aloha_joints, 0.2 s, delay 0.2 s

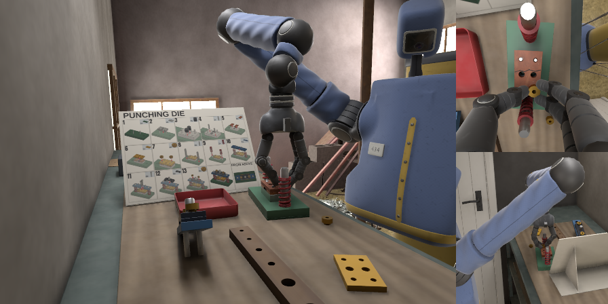R joints 133 23 -108 124 -66 33 31, 557 -3 90, 0 0 -100, -95 32 0, 10, tips 0 -17 176, 15 17 178, -15 15 177. Torso joints 456. Camera 1019 638 281, -43 -89 -15, -90 44 -3
[2.330, 0.394, -1.889, 2.168, -1.160, 0.569, 0.538, 0.07, 0.000, -0.017, 0.176, 0.015, 0.017, 0.178, -0.015, 0.015, 0.177, 0.456]

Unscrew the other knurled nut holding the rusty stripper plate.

[2.356, 0.387, -1.921, 2.176, -1.118, 0.564, -0.059, 0.00, 0.000, -0.016, 0.176, 0.015, 0.016, 0.178, -0.015, 0.014, 0.177, 0.457]
